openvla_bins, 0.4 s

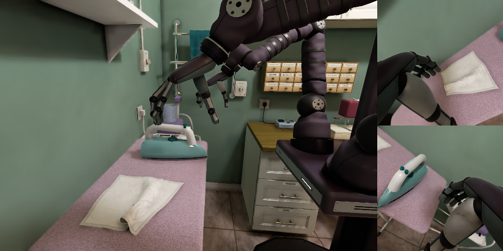R 115 -97 938, 0 96 29, -99 -4 10, 100, tips 15 -16 139, 21 99 141, 4 100 141, -13 100 136, -27 102 121. L -3 -16 486, 0 96 29, 100 3 -8, 114, tips 15 24 137, 21 -109 141, 4 -109 141, -13 -110 136, -28 -111 118. Camera 1264, 1 -96 -29

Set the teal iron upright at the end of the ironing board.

105 130 114 124 178 141 155 128 138 128 128 117 128 128 116 128 128 116 128 128 119 128 128 128 128 128 128 128 255 128 128 128 128 128 128 128 128 128 128 128 128 128 128 128
